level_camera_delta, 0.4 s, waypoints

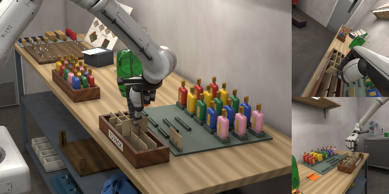R -35 633 1490, -5 99 12, -32 -13 94, 0, tips 21 54 176, 24 73 178, 9 64 89, -15 61 80, -32 60 72. Base. Camera 742, 0 35 94, 100 0 0

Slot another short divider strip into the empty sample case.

R500528500500500500500t501510497i502491496m500500500r501500500l501500500 B500500500
